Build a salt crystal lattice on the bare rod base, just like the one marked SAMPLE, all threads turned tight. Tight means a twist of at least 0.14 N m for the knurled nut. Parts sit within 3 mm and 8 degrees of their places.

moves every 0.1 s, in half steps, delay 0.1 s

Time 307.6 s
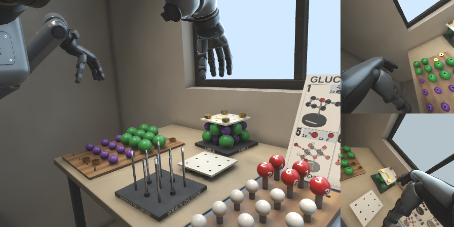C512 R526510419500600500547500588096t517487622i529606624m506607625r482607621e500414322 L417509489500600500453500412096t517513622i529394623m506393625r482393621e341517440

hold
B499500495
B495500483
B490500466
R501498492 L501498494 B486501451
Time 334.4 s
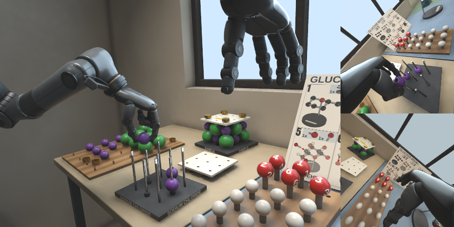C512 R531510344500600500579500561096t517487622i529606623m506607625r482607621e467414266 L478546402500600500401500489013t517475623i525434625m506455564r486458557e373525427

L500504502
L500508502
L500508502
L500508502502500500500
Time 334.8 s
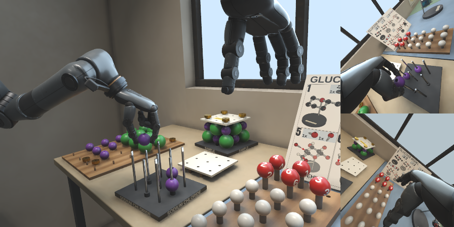C512 R531510344500600500579501561096t517487622i529606623m506607625r482607621e467414266 L478547402500600500401500489013t517475623i525434625m506455564r486458557e372525427

L500508502
L500508500
L500510500
L500512500
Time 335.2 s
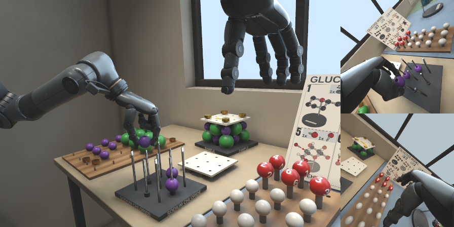C512 R531510344500600500579501561096t517487622i529606623m506607625r482607621e467414266 L478548402500600501401500489013t517475623i525434625m506455564r486458557e372525427

L500512500
L500512500
L500512500
L500510500
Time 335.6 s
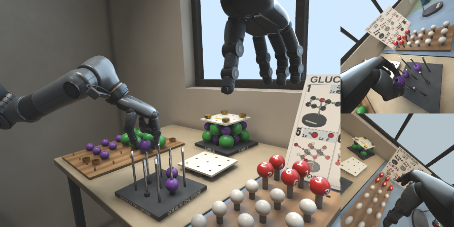C512 R531510344500600500579501561096t517487622i529606623m506607625r482607621e467414266 L478551402500600501401500489013t517475623i525434625m506455564r486458557e371526427

hold
hold
hold
L500516500
L500534500
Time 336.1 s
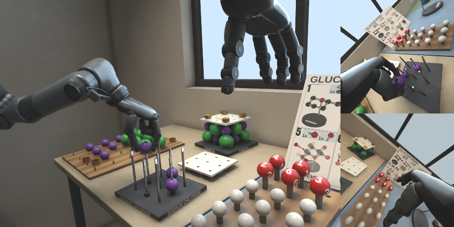C512 R531510344500600500579501561096t517487622i529606623m506607625r482607621e467414266 L478552402500600501401500489013t517475623i525434625m506455564r486458557e371526426

L498550500
L498556500t502489498i499511497
L498550500t501496499i500504499
L500538500t500501500i500499500
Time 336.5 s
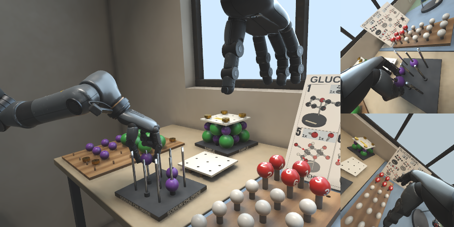C512 R531510344500600500579501561096t517487622i529606623m506607625r482607621e467414266 L478562402500600501401500489013t517475623i525434625m506455564r486458557e369527425

L500520500t500501500i500499500
Lt500502500i500499500
Lt500502500i500498500
Lt500504500i500496500
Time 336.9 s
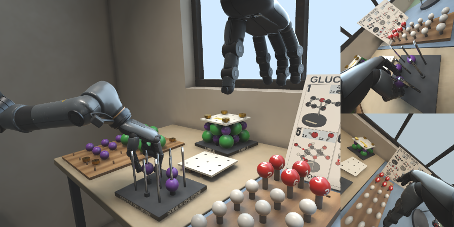C512 R531510344500600500579501561096t517487622i529606623m506607625r482607621e467414266 L478567402500600501401500490017t516477623i525432625m506455564r486458557e368528424

L500500500i500497500
Lt500502500i500498500m500501503r500501503
L500498500i500499500m500500506r500501505
L500480500t501500500m500500506r500501505
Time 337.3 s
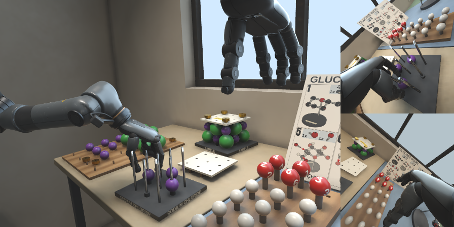C512 R531510344500600500579501561096t517487622i529606623m506607625r482607621e467414266 L478567402500600501401500489022t516480623i526428625m506455564r487458558e368528424

L498458500m500500506r500501505
L495432507m500501505r500501505
L487420515m500501504e504486526
L465440541500498502500
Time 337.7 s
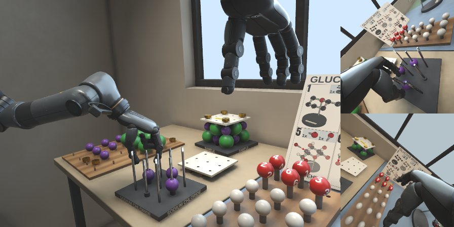C512 R531510344500600500579501561096t517487622i529606623m506607625r482607621e467414266 L478558403500600501401500489022t517480623i526428625m506456572r487460564e368527425

L442474567
L431500582498498500500m500500501
L429512585498496500500
L429518583
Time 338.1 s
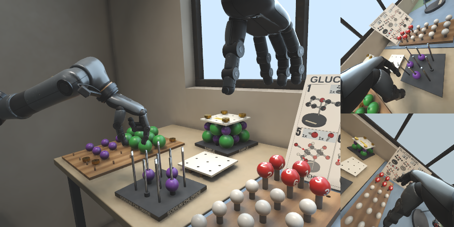C512 R531510344500600500579501561096t517487622i529606623m506607625r482607621e467414266 L467551415500600500401500488021t517480623i526428625m506456574r487460566e358523432

L429518583
L429518583500498500500
L429520585500496500500
L429520585
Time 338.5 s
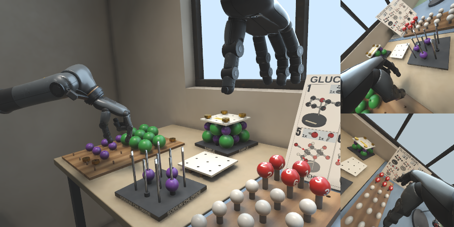C512 R531510344500600500579501561096t517487622i529606623m506607625r482607621e467414266 L452554433500600500401500487021t517480623i526428625m506456575r487460566e339517435

L431520582500496502500
L438528574
L447538561500498500500
L469544537
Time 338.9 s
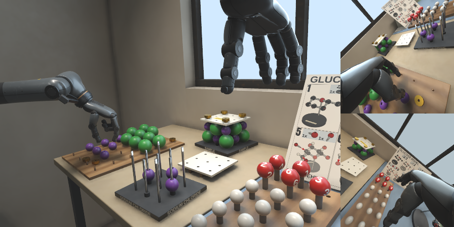C512 R531510344500600500579500561096t517487622i529606623m506607625r482607621e467414266 L437559450500600500401500484021t517480623i526428625m506456575r487460566e325507436

L489542513
L498528500
hold
hold
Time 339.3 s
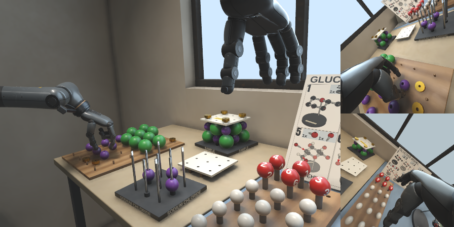C512 R531510344500600500579501561096t517487622i529606623m506607625r482607621e467414266 L433567455500600500401500484021t517480623i526428625m506456575r487460566e322507435

hold
L502514500
L502528500t500498500i500503500
L502534500t500495500i500505500
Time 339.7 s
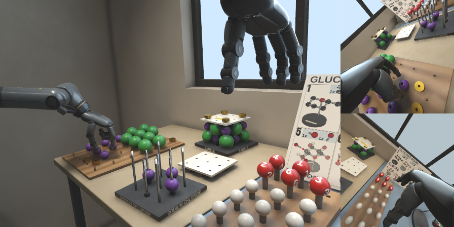C512 R531510344500600500579500561096t517487622i529606623m506607625r482607621e467414266 L433568455500600500401500484021t517480623i526428625m506456575r487460566e323507435

L502528500i500505500
L500518500t500496500i500505500
L500506500t500501500i500505500
Lt500497499i500504499
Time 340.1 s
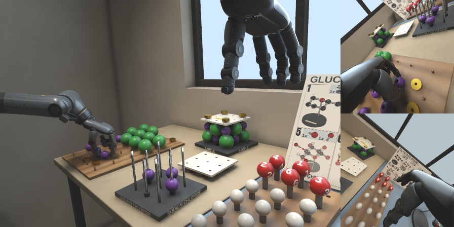C512 R531510344500600500579500561096t517487622i529606623m506607625r482607621e467414266 L434574455500600500401500484016t517477624i525432625m506456575r487460566e324510433

Lt501490498i500509497m500500497r500500498
Lt502483496i499513495r500500497
Li499513496m500500497
L500496500t502484497i499514496m500500497r500500497
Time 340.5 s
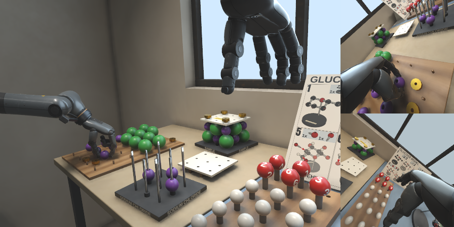C512 R531510344500600500579501561096t517487622i529606623m506607625r482607621e467414266 L434575455500600500401500484014t516476623i525435624m506456573r487460565e324510433

L500482500m500500497r500500497
L502464496t503485497m500500497
L514450479m500500497r500500497
L528444455
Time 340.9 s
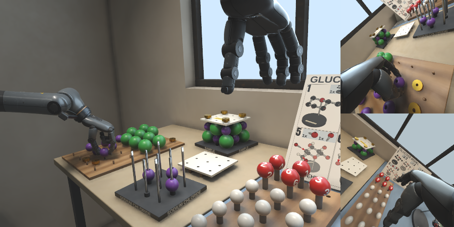C512 R531510344500600500579501561096t517487622i529606623m506607625r482607621e467414266 L434571454500600500401500484013t515475623i525435625m506456569r487460561e323509434

L542448434500502500500t504485496m500500497r500499497
L551458421
L555466415500502500500m500500497
L555468415500502500500m500499498r500499499
